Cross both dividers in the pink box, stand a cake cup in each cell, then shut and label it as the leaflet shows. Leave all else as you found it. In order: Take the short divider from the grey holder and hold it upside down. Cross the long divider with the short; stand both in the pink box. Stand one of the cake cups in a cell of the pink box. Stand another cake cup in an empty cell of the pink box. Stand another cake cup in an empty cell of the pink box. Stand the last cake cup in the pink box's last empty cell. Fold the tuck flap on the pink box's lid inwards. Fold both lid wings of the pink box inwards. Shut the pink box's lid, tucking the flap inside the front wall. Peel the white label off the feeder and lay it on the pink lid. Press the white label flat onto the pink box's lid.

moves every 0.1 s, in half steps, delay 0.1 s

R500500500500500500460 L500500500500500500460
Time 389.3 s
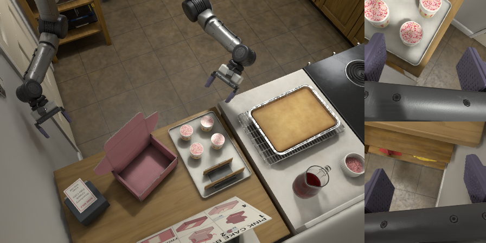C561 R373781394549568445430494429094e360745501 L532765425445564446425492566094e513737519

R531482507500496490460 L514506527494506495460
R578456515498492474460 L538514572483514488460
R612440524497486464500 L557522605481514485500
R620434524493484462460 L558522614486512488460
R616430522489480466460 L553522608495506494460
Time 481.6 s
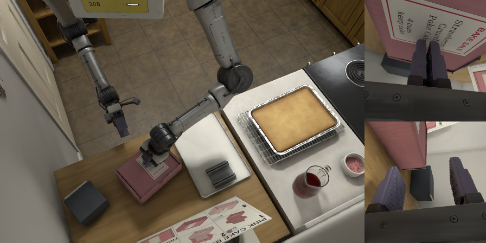C561 R438786393543508410506400493064e382742496 L463789360462591481568513428003e543724416

L500506500
L501492502
R500500500 L498478504
L485476514
L472484526
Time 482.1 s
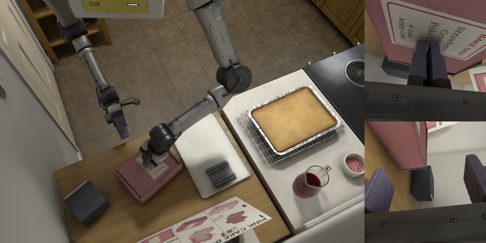C561 R438786393543508410506400493094e382742495 L462788361462591481568513428003e543724416

L466496534
L469508532
L482524519e488508504
L493532508
L502520499
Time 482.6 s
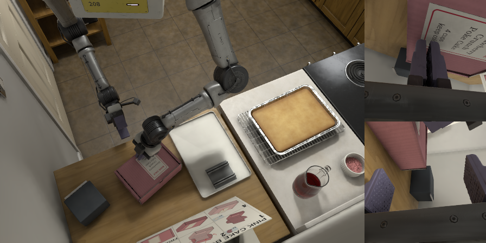C561 R438786393543508410506400493094e383742495 L456789368462591481568513428003e540726418

L500506500
L500492500
L504474502500500500540
L515452513500500500540
L528438526500500500540
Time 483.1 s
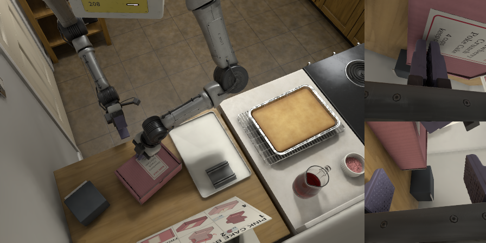C561 R438786393543508410506400493094e383742495 L456788368462591481568513428003e541726418

L538432536500500500540
L542430538500500500540
L543428540500500500540
L539434538501500502540
L523462523501500502540
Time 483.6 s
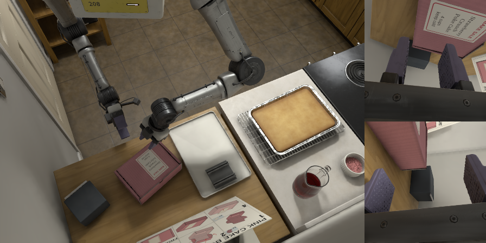C561 R438786393543508410506400493094e382742495 L465770377463591481568513428045e555719422

L506488508500500500540
L498500501
hold
hold
hold
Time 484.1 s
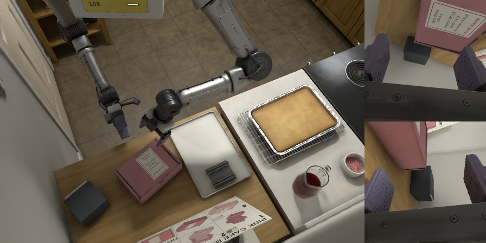C561 R438786393543508410506400493094e383742495 L468765380462591481568513428090e559717424

hold
hold
hold
hold
hold
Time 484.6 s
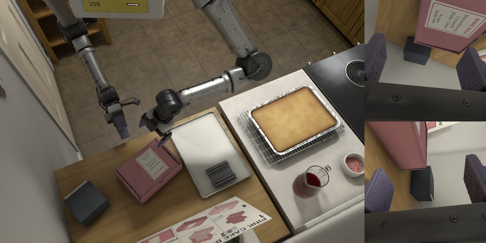C561 R438786393543508410506400493094e383742495 L468765380462591481568513428094e559717424

hold
hold
hold
hold
hold
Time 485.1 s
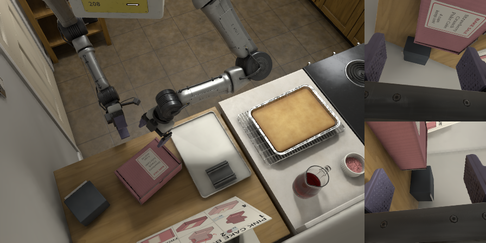C561 R438786393543508410506400493094e383742495 L468765380462591481568513428094e559717424

done
